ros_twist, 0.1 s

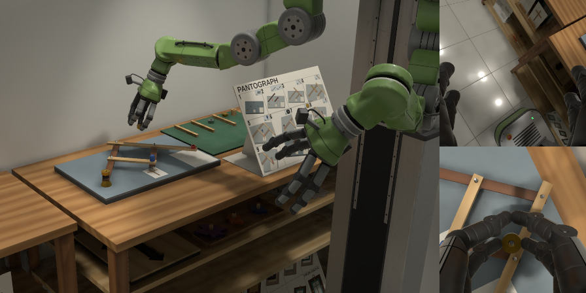R 313 -664 138, 39 -16 -91, -38 -93 1, 0, tips 18 -7 146, 18 6 146, -18 17 146, -18 -21 146. L 526 192 326, 41 -55 -73, -52 -80 31, 126, tips 18 74 147, 18 -74 147, -18 -74 147, -18 74 147. Base. Camera 1291 916 809, -60 -71 -38, -77 64 2

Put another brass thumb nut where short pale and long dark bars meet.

right_twist: {linear: {x: 0.000, y: 0.000, z: 0.000}, angular: {x: 0.00, y: 0.00, z: 0.00}}
right_gripper: {position: 0.000}
right_thumb: {thumb_x: 0.000, thumb_y: 0.000, thumb_z: 0.000}
right_index: {index_x: 0.000, index_y: 0.000, index_z: 0.000}
right_middle: {middle_x: 0.000, middle_y: 0.000, middle_z: 0.000}
right_ring: {ring_x: 0.000, ring_y: 0.000, ring_z: 0.000}
left_twist: {linear: {x: 0.000, y: 0.000, z: 0.000}, angular: {x: 0.00, y: 0.00, z: 0.00}}
left_gripper: {position: 0.126}
left_thumb: {thumb_x: 0.000, thumb_y: 0.000, thumb_z: 0.000}
left_index: {index_x: 0.000, index_y: 0.000, index_z: 0.000}
left_middle: {middle_x: 0.000, middle_y: 0.000, middle_z: 0.000}
left_ring: {ring_x: 0.000, ring_y: 0.000, ring_z: 0.000}
cmd_vel: {linear: {x: 0.196, y: 0.002}, angular: {z: 0.13}}
